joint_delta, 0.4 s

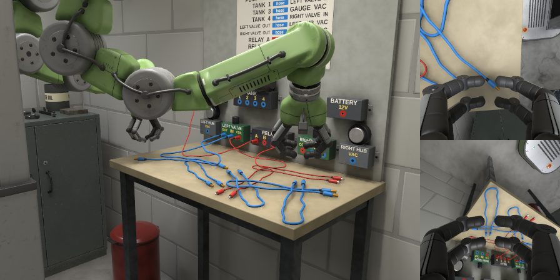R joints 49 -27 76 64 152 140 -39, 406 -417 179, 33 24 -91, -58 82 0, 13, tips 18 -15 130, 18 14 130, -18 15 130, -18 -14 130. L joints 13 -18 76 38 40 -118 20, 486 293 79, 0 0 -100, -99 12 0, 14, tips 18 15 130, 18 -15 130, -18 -15 131, -18 15 130. Torso joints 818. Base. Camera -326 -889 395, 68 70 -21, 72 -69 0

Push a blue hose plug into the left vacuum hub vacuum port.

R500499505499496506497501t500500500i500501500m500500500r500499500 L496546481431464563828501t500501500i500500500m500500500r500500500 T497 B500500500
